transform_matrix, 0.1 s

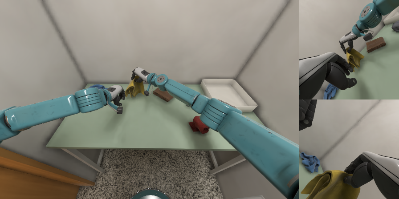R 719 42 970, 51 48 -72, 53 48 70, 3, tips 10 34 124, 22 50 126, 4 54 128. L 538 105 964, 26 -7 -96, -93 24 -26, 20, tips 15 -29 124, 21 -64 125, 4 -64 125. Base. Head -5 46. Camera 147 -7 1367, 69 -6 -72, -9 -100 0
right matrix: -0.677 0.533 0.507 0.719 0.736 0.478 0.480 0.042 0.013 0.698 -0.716 0.970; gripper: 0.003; thumb: 0.010 0.034 0.124; index: 0.022 0.050 0.126; middle: 0.004 0.054 0.128
left matrix: -0.253 -0.933 0.255 0.538 -0.968 0.244 -0.066 0.105 0.000 -0.264 -0.965 0.964; gripper: 0.020; thumb: 0.015 -0.029 0.124; index: 0.021 -0.064 0.125; middle: 0.004 -0.064 0.125
base: 0.000 0.000 0.000
head: -0.088 0.803

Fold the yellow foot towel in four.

right matrix: -0.651 0.537 0.536 0.737 0.759 0.461 0.461 0.055 0.000 0.707 -0.707 0.965; gripper: 0.000; thumb: 0.019 0.067 0.109; index: 0.018 0.026 0.113; middle: 0.005 0.037 0.118
left matrix: -0.253 -0.933 0.255 0.538 -0.967 0.244 -0.067 0.105 0.000 -0.264 -0.965 0.964; index: 0.021 -0.065 0.126
